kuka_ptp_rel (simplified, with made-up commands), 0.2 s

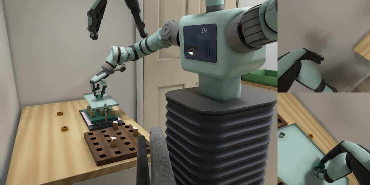R joints 27 68 -32 132 62 -90 88, 428 -263 91, 1 0 -100, 100 -1 1, 4, tips 13 26 104, 14 48 105, 5 38 53. L joints 89 83 -55 113 111 -98 82, 499 266 355, 0 0 -100, -100 0 0, 81, tips 13 10 103, 18 -89 104, 3 -90 105. Torso joints 262. Base. Camera 638 671 350, -39 -89 -25, -92 40 -1

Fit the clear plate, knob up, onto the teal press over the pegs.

R: PTP_REL {A1 -2.07, A2 -0.28, A3 0.30, A4 -0.03, A5 -4.04, A6 2.93, A7 -1.01}
R: GRIP(0.0)
L: PTP_REL {A1 -0.02, A2 -0.02, A3 0.00, A4 -0.05, A5 -0.02, A6 0.02, A7 -0.05}
